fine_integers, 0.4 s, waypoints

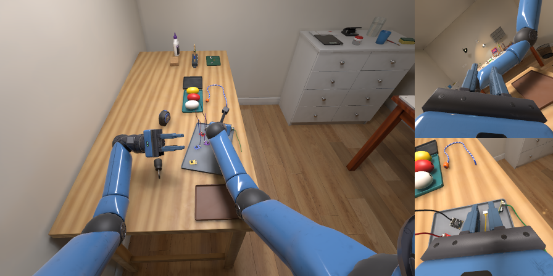R 814 -222 40, 74 -33 -58, -41 -91 1, 22. L 580 -6 216, -32 -92 22, -67 5 -74, 30. Camera 110 -14 707, 69 -13 -72, -18 -98 0
81405,-22229,4009,25763,-5424,13197,2238,58001,-638,21623,2981,-15583,17242,2989

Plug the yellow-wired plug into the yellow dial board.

81388,-22254,4007,25762,-5436,13193,2238,57279,5930,25616,3472,-11416,17183,2989
